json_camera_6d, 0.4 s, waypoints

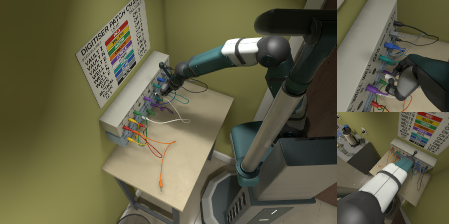R -47 -75 1179, -69 60 40, 38 -17 91, 2, tips 18 34 107, 18 56 109, 7 45 62. Base. Camera 2004, -4 -57 -82
{"arm": {"position": [-0.047, -0.075, 1.179], "rotation": [-0.610, -0.785, 0.109, 0.382, -0.171, 0.908], "gripper": 0.002, "thumb": [0.018, 0.034, 0.107], "index": [0.018, 0.056, 0.109], "middle": [0.007, 0.045, 0.062]}, "base": [0.000, 0.000, 0.000]}

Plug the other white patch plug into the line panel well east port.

{"arm": {"position": [-0.049, -0.076, 1.180], "rotation": [-0.611, -0.784, 0.109, 0.380, -0.169, 0.909], "gripper": 0.000, "thumb": [0.019, 0.043, 0.102], "index": [0.020, 0.046, 0.103], "middle": [0.007, 0.046, 0.062]}, "base": [0.000, 0.000, 0.000]}
